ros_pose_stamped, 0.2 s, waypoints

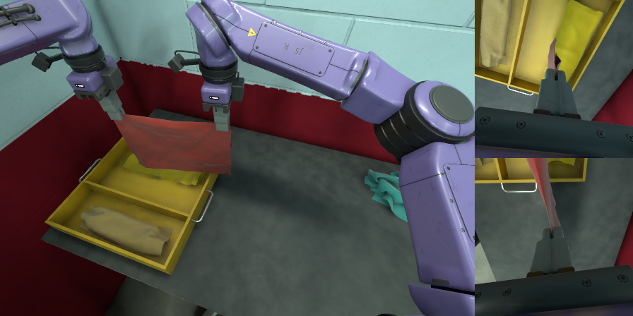R 502 11 294, 0 0 -100, 98 -20 0, 3. L 554 266 293, 0 0 -100, 98 -20 0, 3. Base. Head -3 52. Camera 126 -4 642, 62 -3 -78, -5 -100 0
right_pose: {position: {x: 0.5018, y: 0.0110, z: 0.2943}, orientation: {x: -0.775, y: -0.632, z: 0.000, w: 0.001}}
right_gripper: {position: 0.0029}
left_pose: {position: {x: 0.5543, y: 0.2664, z: 0.2926}, orientation: {x: -0.774, y: -0.633, z: 0.002, w: 0.001}}
left_gripper: {position: 0.0025}
base: {forward: 0.0000, left: 0.0000, turn_left: 0.000}
head: {pan: -0.051, tilt: 0.900}

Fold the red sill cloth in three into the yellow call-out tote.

right_pose: {position: {x: 0.5123, y: 0.0693, z: 0.2951}, orientation: {x: -0.808, y: -0.589, z: -0.002, w: -0.002}}
right_gripper: {position: 0.0052}
left_pose: {position: {x: 0.5912, y: 0.3179, z: 0.2936}, orientation: {x: -0.805, y: -0.594, z: -0.002, w: 0.001}}
left_gripper: {position: 0.0000}
base: {forward: 0.0000, left: 0.0000, turn_left: 0.001}
head: {pan: -0.052, tilt: 0.900}
